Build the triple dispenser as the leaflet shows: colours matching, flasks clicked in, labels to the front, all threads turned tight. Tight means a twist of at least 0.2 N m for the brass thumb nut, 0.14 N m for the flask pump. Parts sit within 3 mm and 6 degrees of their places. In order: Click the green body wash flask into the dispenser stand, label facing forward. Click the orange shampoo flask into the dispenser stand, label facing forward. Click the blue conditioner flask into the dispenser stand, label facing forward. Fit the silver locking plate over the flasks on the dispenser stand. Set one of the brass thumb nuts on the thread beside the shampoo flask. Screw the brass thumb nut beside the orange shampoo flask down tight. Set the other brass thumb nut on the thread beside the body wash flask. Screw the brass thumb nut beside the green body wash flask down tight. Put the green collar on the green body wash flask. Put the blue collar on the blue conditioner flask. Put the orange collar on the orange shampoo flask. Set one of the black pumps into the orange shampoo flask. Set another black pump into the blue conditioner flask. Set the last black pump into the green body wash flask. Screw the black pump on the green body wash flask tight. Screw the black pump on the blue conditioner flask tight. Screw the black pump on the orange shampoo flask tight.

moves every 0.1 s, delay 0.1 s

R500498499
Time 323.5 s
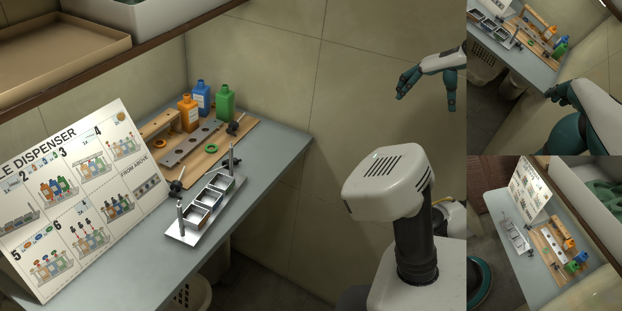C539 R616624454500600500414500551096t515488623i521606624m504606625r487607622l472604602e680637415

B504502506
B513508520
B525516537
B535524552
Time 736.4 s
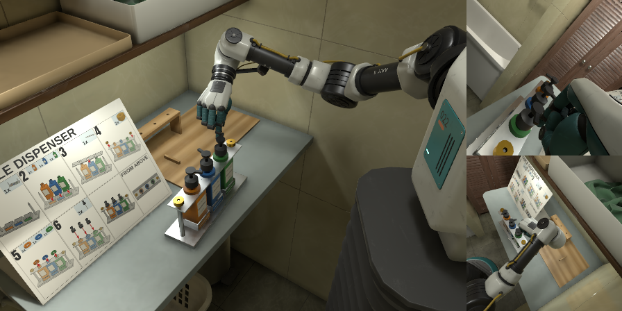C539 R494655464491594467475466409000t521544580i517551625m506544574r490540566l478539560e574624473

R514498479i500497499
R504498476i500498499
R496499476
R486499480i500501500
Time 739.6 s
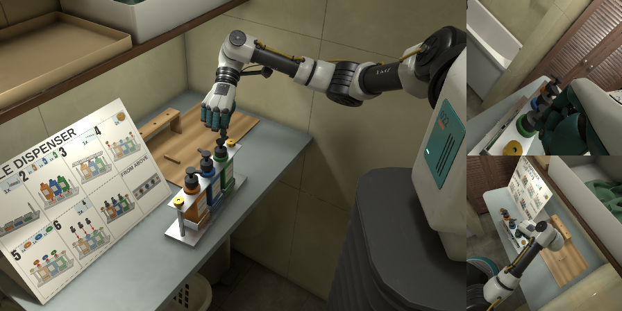C539 R496657463491594468475466409000t521544580i518543622m506544574r490540566l478539560e578624475

R505498487i501496498
R501499490
R500499493
Ri500499500
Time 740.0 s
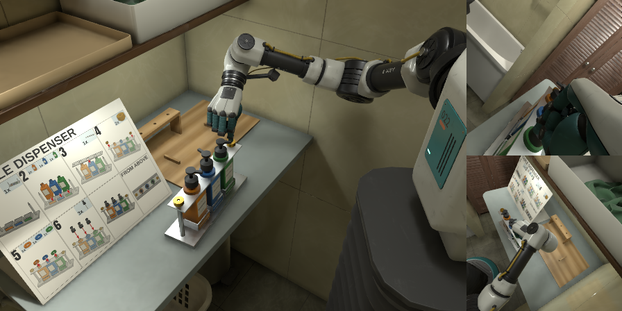C539 R499657458491594467475466409000t521544580i519537619m506544574r490540566l478539560e582624476

Ri499502501
Ri499502502
hold
hold
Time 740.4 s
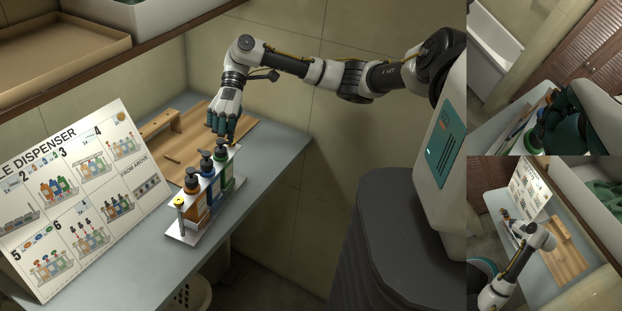C539 R499657458491594467475466409000t521544580i519537620m506544574r490540566l478539560e583624476

Ri500497498
R500498496i500498498
R499498494i499500500
R499499493i498506503
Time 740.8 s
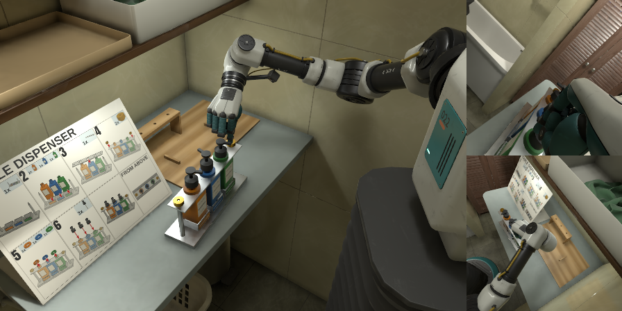C539 R499657457491594467475466409000t521544580i519538620m506544574r490540566l478539560e583624476

R499499494i498508504
R499498494i499505502
Ri498507503
Ri498508503
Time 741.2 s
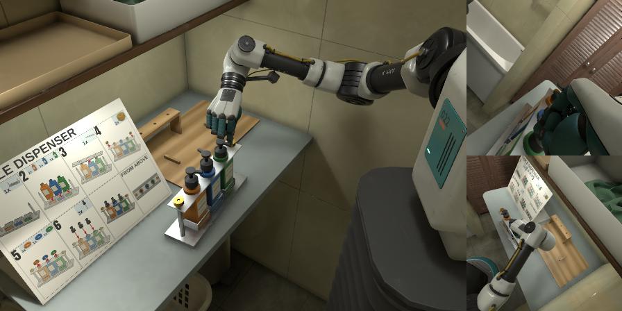C539 R499657456491594467475466409000t521543580i519539621m506544574r490540566l478539560e582625475

Ri497512505
Ri497513505
R500497499i497514505
R501492504i497514505
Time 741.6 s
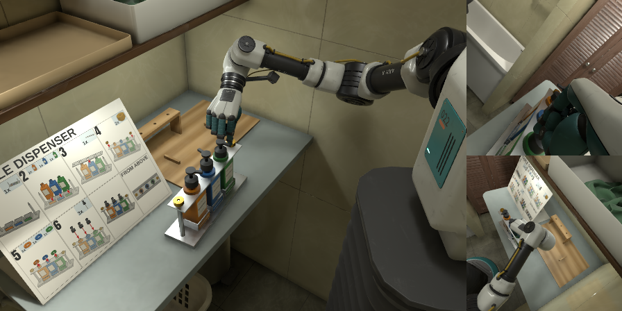C539 R499657456491594467475466409000t521544580i519540621m506544574r490540566l478539560e582625475

R501486506500500500500i497515504
R499482507502501498500i497514503
R491481499i497512502
R477480484500499501500i499504501
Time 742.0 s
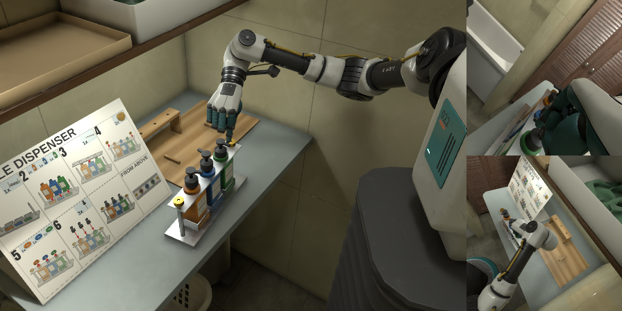C539 R499653458492594468474467409000t521544580i517551625m506544574r490540566l478539560e582622477

R466483471498498504500i500497499
R462488466497498505500i501495499
R466495467497499505500i501497499
R475502473498500502500i500499500
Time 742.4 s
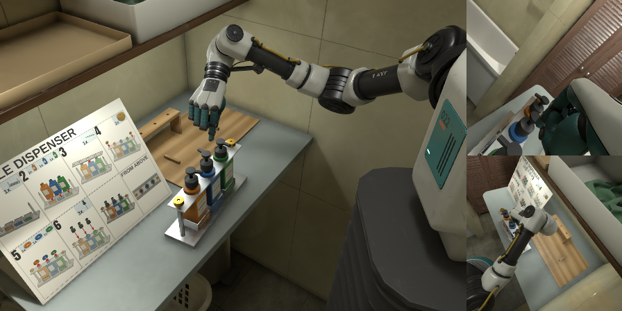C539 R487646449489593466477464409000t521544580i517549625m506544574r490540566l478539560e568628468

R485506482500501499500
R493506490502502497500
R498505496503502497500
hold
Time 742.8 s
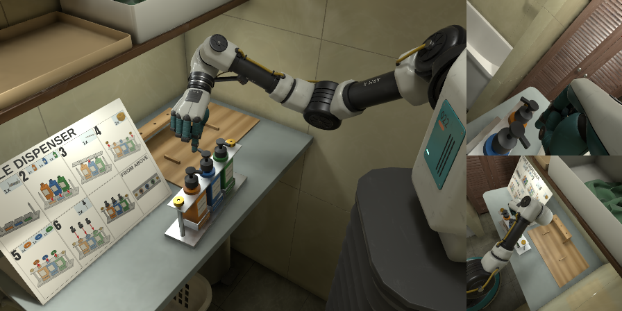C539 R479649441490593465476464410000t521544580i517547624m506544574r490540566l478539560e560631459

hold
hold
R501504499
R502509499
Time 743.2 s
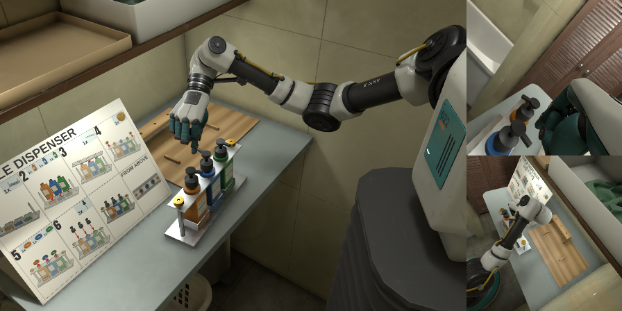C539 R478650441491594467475466409000t521544580i517547624m506544574r490540566l478539560e559632459

R502510499
R501508499
R501504499
R502501500
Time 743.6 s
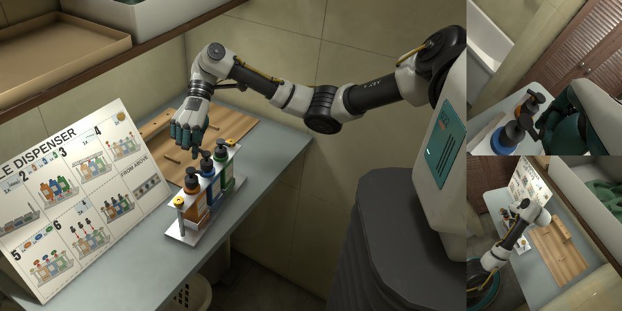C539 R479654441491594467475466410000t521544580i517547624m506544574r490540566l478539560e560633458

R504499508
R507498517
R513498518
R518498513
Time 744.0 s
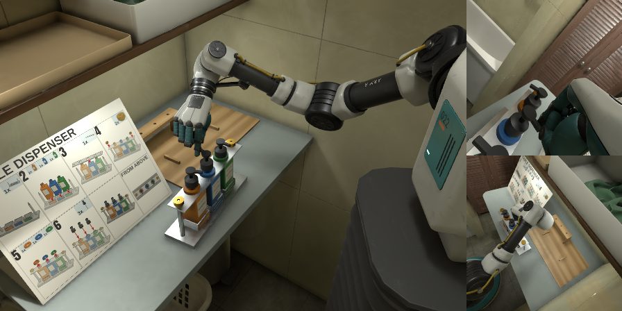C539 R480655446491594467475466410000t521544580i517547624m506544574r490540566l478539560e561632460

R522499504
R523498495
R520499486
R515498480
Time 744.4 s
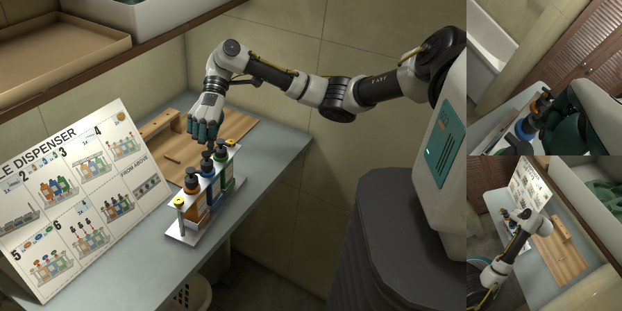C539 R489655447491594467475466409000t521544580i517547624m506544574r490540566l478539560e571631466

R505498476i500502501
R496498476
R487499480i499504501
R481499487
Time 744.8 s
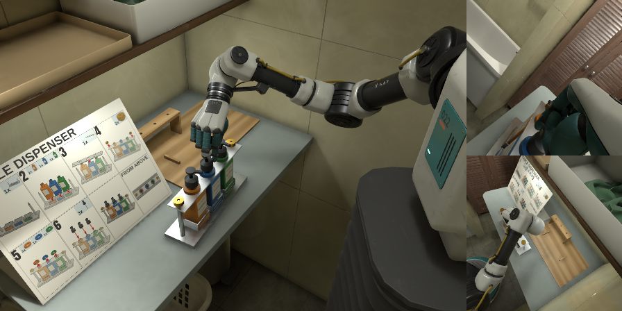C539 R490655440491594467475466409000t521544580i518545624m506544574r490540566l478539560e574634465

R477499497i499503501
R478499505
R483499513i500502501
R490499519
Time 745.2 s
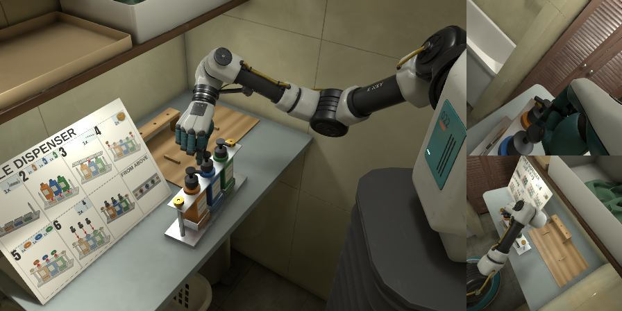C539 R481655438491594467475465410000t521544580i517549625m506544574r490540566l478539560e564635458

R499499522501500500500
R508498521i500499500
R517498515
R522499509i500497499
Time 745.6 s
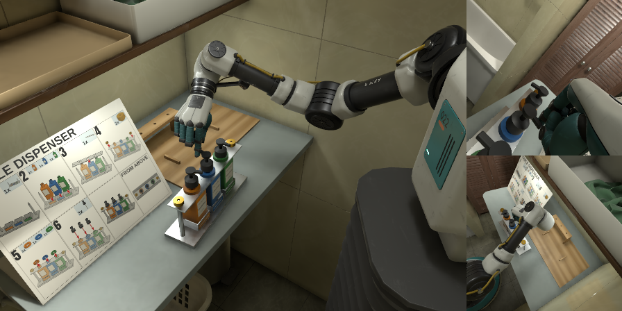C539 R481655447491594467475466409000t521544580i517551626m506544574r490540566l478539560e561632460

R524499499
R522499491i500497499
R517499482
R510499477
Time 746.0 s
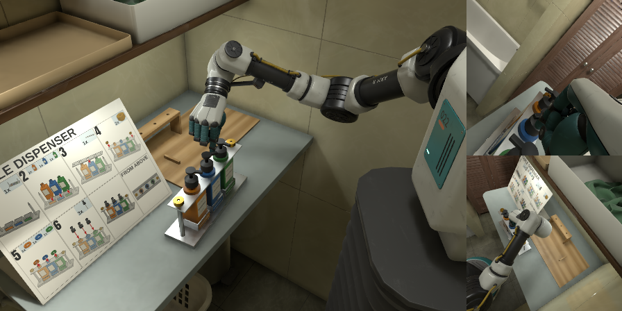C539 R490656447491594468475466409000t521544580i517546624m506544574r490540566l478539560e572631467

R500498475
R491498478i499502501
R483499484
R478499492i499504501
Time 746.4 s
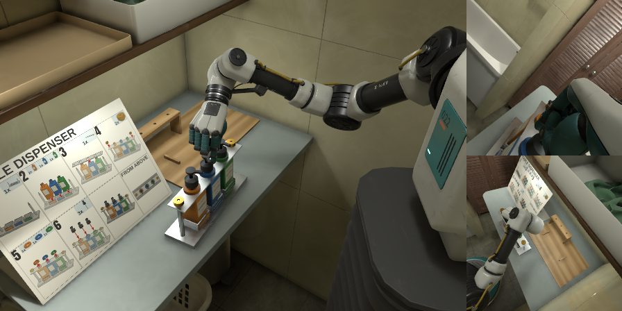C539 R489656438491594467475466409000t521544580i518545624m506544574r490540566l478539560e573635463

R478499501
R480499509i499504501
R487499517i499504502
R494499521i499505502
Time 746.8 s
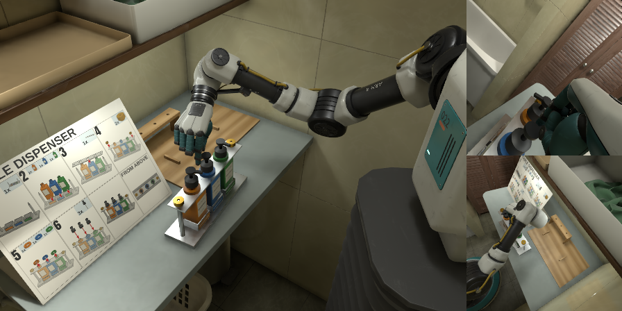C539 R480656439491594467475466409000t521544580i517549625m506544574r490540566l478539560e563635457

R505499521i499504501
R513498519i500499500
R520499512i500496499
R524499504i501495499
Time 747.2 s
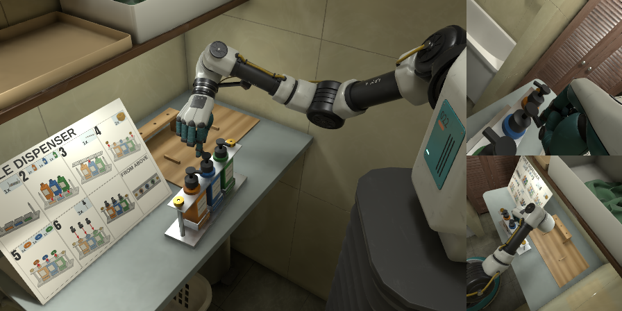C539 R482656448491594467475466409000t521544580i516553626m506544574r490540566l478539560e563631461

R523499494
R520499486i501495498
R512498479i500496499
R504498475i500496499
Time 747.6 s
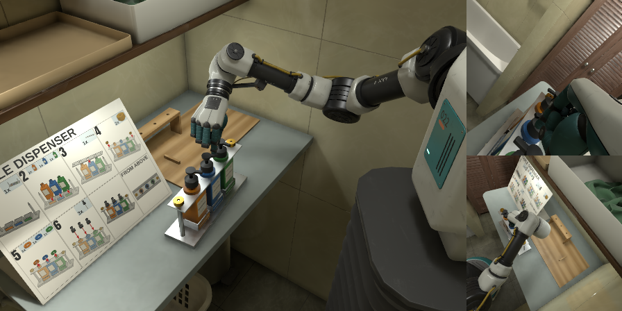C539 R491656445491594468475466409000t521544580i518546624m506544574r490540566l478539560e573632467

R494499476
R487499480i499502501
R480499489i500501500
R478499497i500502500
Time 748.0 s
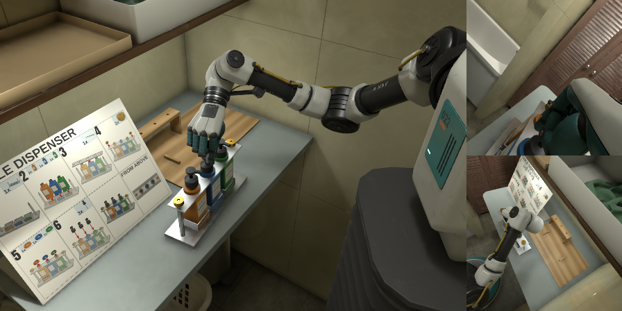C539 R488656437491594467475466409000t521544580i518544623m506544574r490540566l478539560e571636462

R479499506i499503501
R484499513500500500500
R491499514i499502501
R497498511
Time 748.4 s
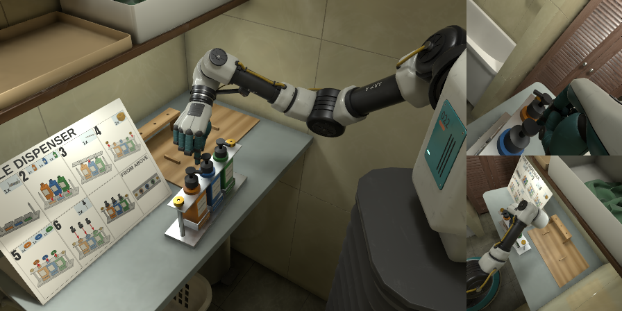C539 R480657440491594467475466409000t521544580i517547624m506544574r490540566l478539560e562635457

R501498507
R502498504i500499500
R502498502
Ri500499499
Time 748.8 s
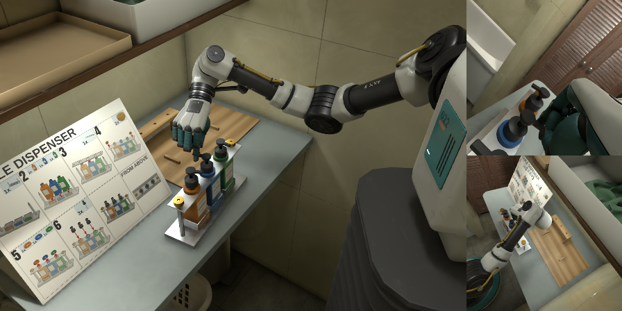C539 R479657443491594467475466409000t521544580i517549625m506544574r490540566l478539560e561633458

hold
hold
Ri499502500
hold
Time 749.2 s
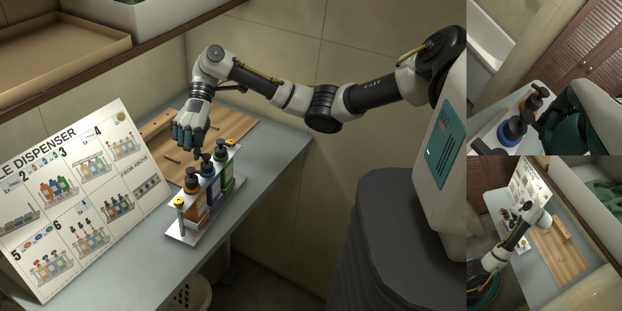C539 R479657444491594467475466409000t521544580i517547624m506544574r490540566l478539560e561633458

hold
R502499499i499503501
hold
hold
Ri500501500
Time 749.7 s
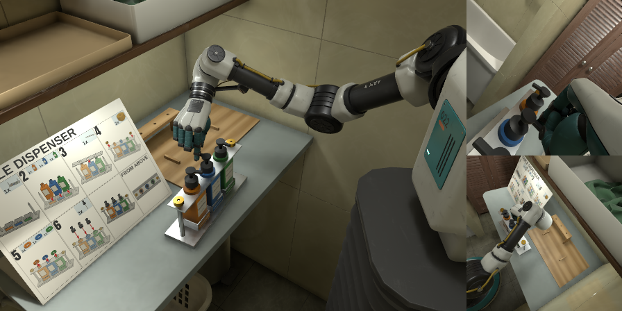C539 R480657444491594467475466409000t521544580i517549625m506544574r490540566l478539560e561633458

R501498499i500499500
R501498501
R502498504
R503498505
R503498504
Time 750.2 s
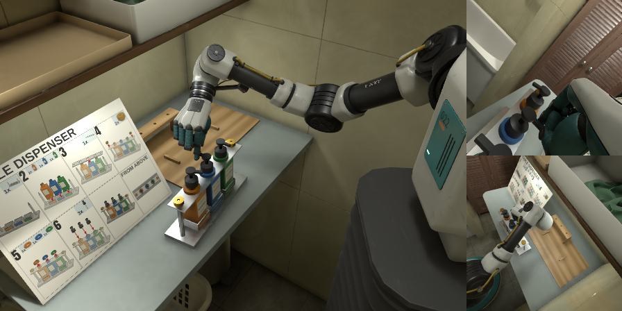C539 R480657445491594467475466409000t521544580i517550625m506544574r490540566l478539560e561632459

hold
Ri500497499
hold
Ri501497499
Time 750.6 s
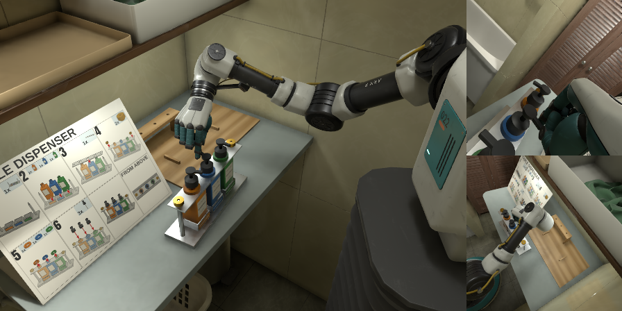C539 R480657446491594467475466409000t521544580i517550625m506544574r490540566l478539560e561632460

Ri501496499
R502498500
R503498501
R505498503i500497499
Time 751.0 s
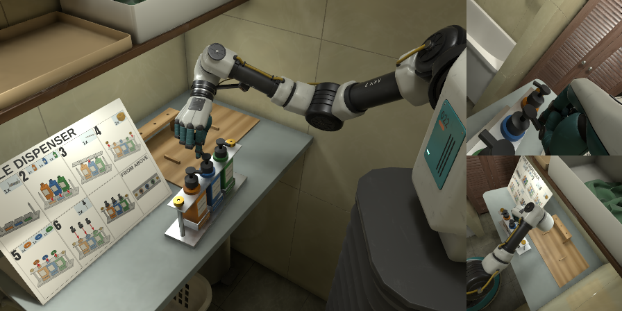C539 R480657446491594467475466409000t521544580i518548625m506544574r490540566l478539560e561632460

R505498504
R505498503
hold
hold
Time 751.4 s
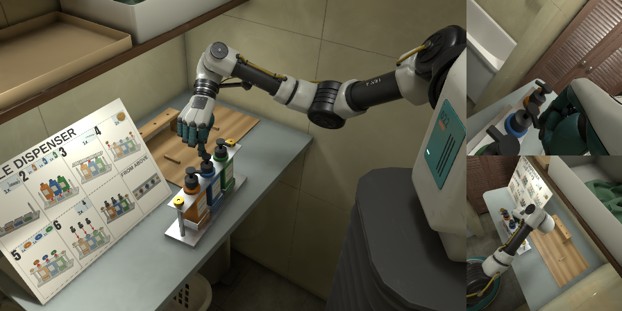C539 R482657448491594467475466409000t521544580i517547624m506544574r490540566l478539560e563632461

Ri500499499
hold
hold
R504498501
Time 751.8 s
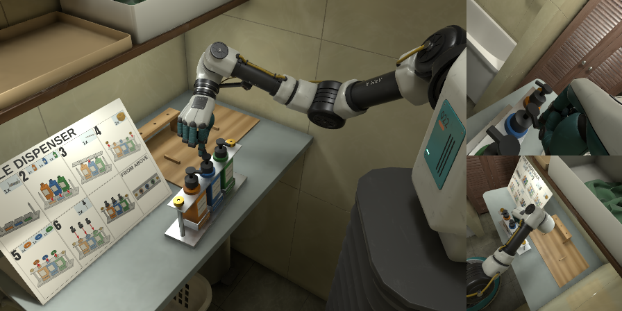C539 R482657447491594467475466409000t521544580i517547624m506544574r490540566l478539560e563632461

R506499502i500499500
R506499502
R506498502i499500500
R505498500i500498499
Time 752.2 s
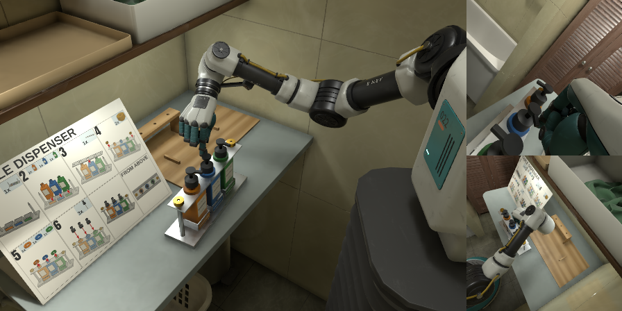C539 R483657448491594467475466409000t521544580i517549625m506544574r490540566l478539560e564631462

hold
hold
Ri500499500
R504498499
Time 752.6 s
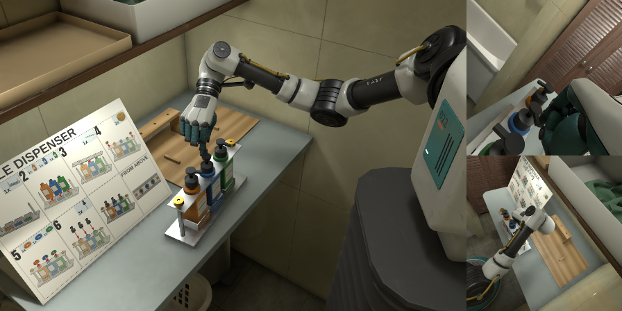C539 R483657448491594467475466409000t521544580i517550625m506544574r490540566l478539560e565631463

R505498499i500497499
R505499499i501494498
R506499499i501493498
R506498499
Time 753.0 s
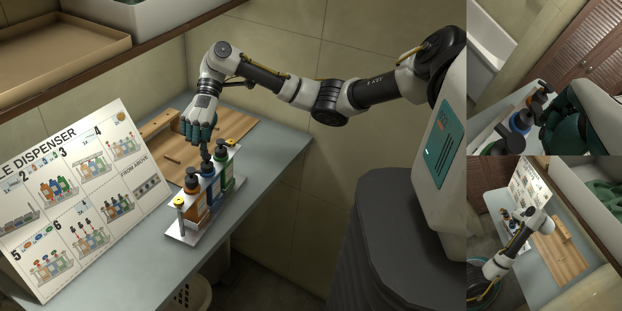C539 R484657449491594467475466409000t521544580i517551626m506544574r490540566l478539560e566631463

hold
R505499499i501491497
Ri502490497
hold
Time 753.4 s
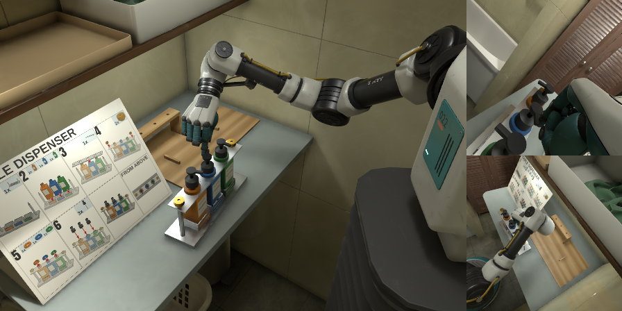C539 R484657448491594467475466409000t521544580i517550625m506544574r490540566l478539560e566631464

Ri502491497
R503498499i501491497
R499495498i501490496
R495491497500500501500
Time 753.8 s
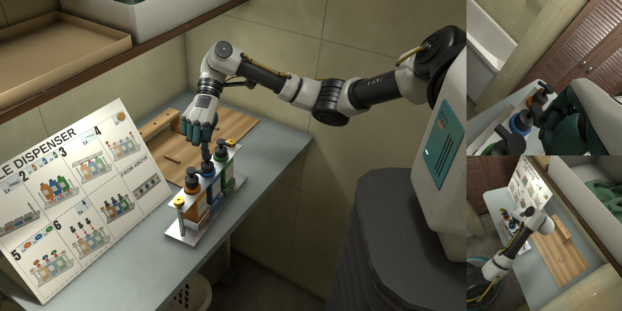C539 R484656448491594467475466409000t521544580i517549625m506544574r490540566l478539560e566631464

R491486495501502501500
R489485492502505501500
R491487486503510502500i499504502
R495489481503515502500i499506503
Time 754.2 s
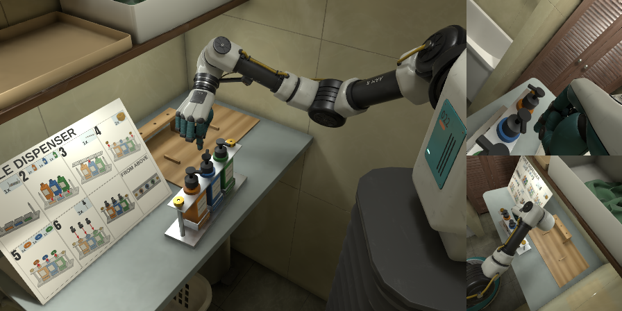C539 R480652447488594469471467410000t521544580i518541622m506544574r490540566l478539560e563631462

R501492478501518501500i499506502
R505494477499517500500
R507496480497515500500
R506498484497512500500i500502501
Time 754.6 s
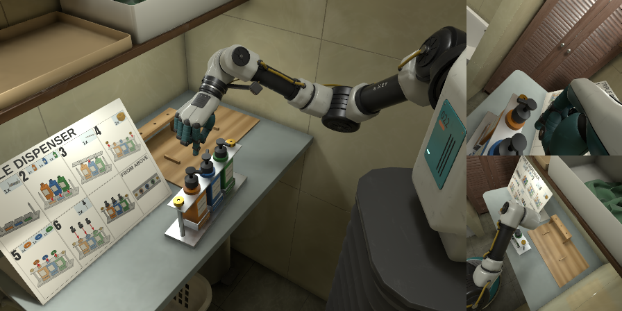C539 R480649438481595474450468420000t521544580i518546624m506544574r490540566l478539560e572636462

R505500488498509499500
R503500490498507499500
R502500492499507500500
R502499493499507500500
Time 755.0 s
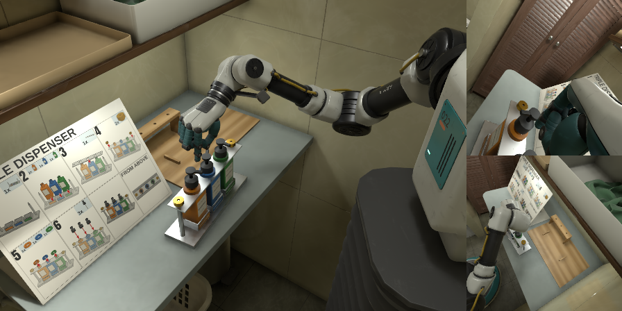C539 R481650434478594473440466428000t521544580i518547624m506544574r490540566l478539560e579639462

R502499495500506500500
R502498497501506501500
hold
hold
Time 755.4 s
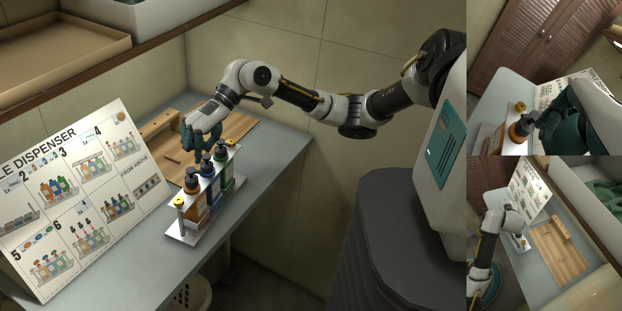C539 R482650432476594475434466433000t521544580i518548624m506544574r490540566l478539560e582640461

hold
hold
R500499499
R499499499
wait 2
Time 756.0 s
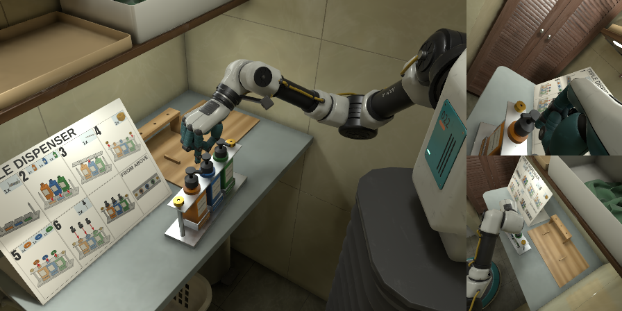C539 R482650433475594476434466434000t521544580i518548624m506544574r490540566l478539560e582641461

hold
R500504499
R499509499499500499500
R499511499
R500508499
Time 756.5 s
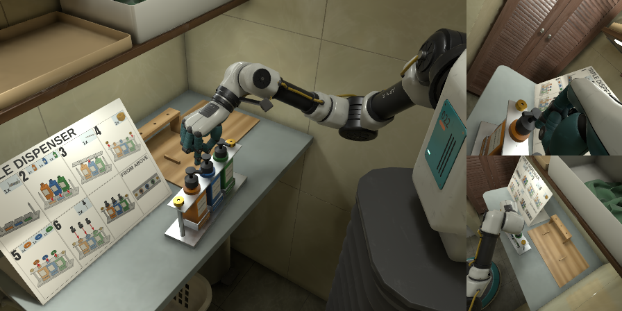C539 R481652433476594475433465434000t521544580i518548624m506544574r490540566l478539560e582641460

R501505498
R501501497
R504499490
R507498482
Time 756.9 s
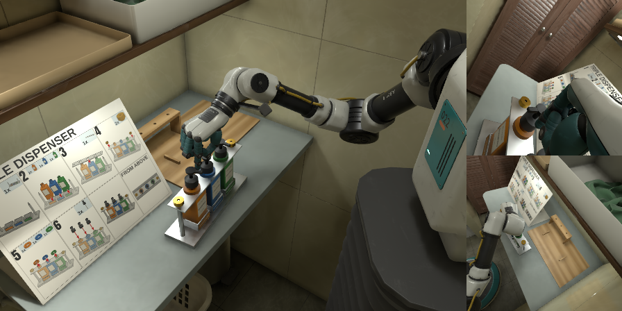C539 R481655432476594475433465434000t521544580i518548624m506544574r490540566l478539560e583642458

R503498477
R496498476
R486499480i499502501
R480499487
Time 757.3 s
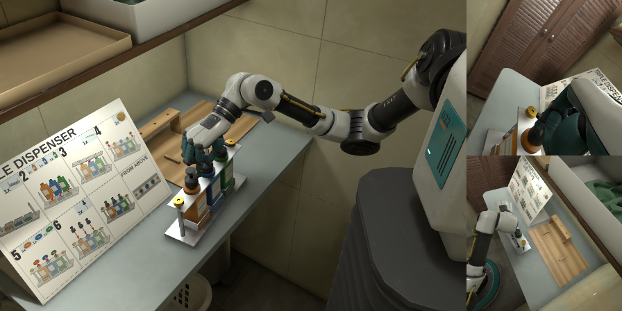C539 R482655425476594475433465434000t521544580i518546624m506544574r490540566l478539560e581647451

R477500497i499504501
R479500506i499503501
R484499514i500501501
R490499520i500501500
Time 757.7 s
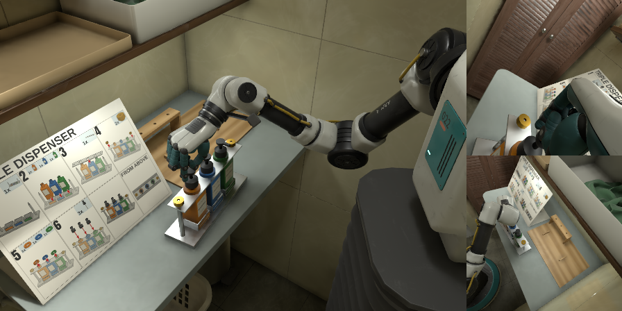C539 R473655423476594475433466434000t521544580i517547624m506544574r490540566l478539560e572648443

R499499522i499502501
R508499520
R517499515i499504501
R522499508
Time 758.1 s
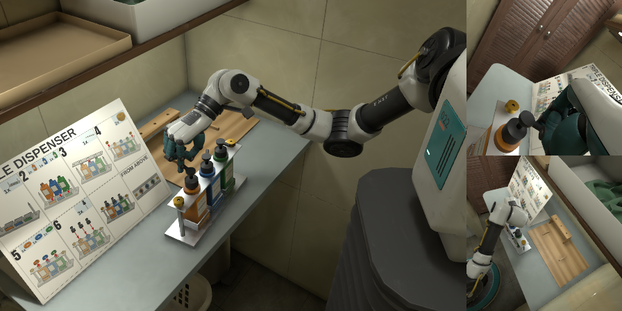C539 R472655432476594475433466434000t521544580i517549625m506544574r490540566l478539560e572644451

R524498498
R522498489
R516499482
R508499477
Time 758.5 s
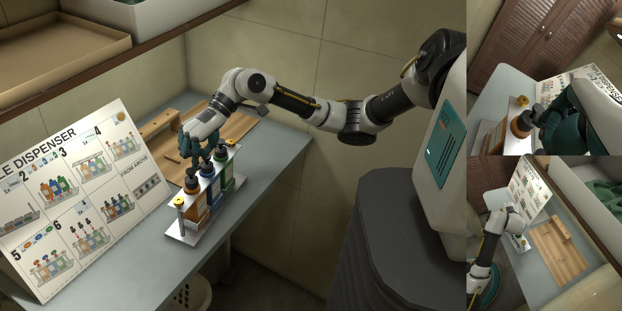C539 R481655432476594475433466434000t521544580i517549625m506544574r490540566l478539560e582643457

R498499475500500500500
R490499477
R483499484
R478499493
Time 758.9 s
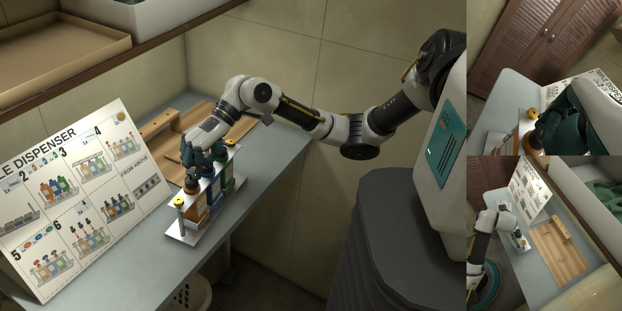C539 R481655423476594475433465434000t521544580i517546624m506544574r490540566l478539560e580649448

R477499502
R480499511
R487499518i499505502
R495499521i499506502
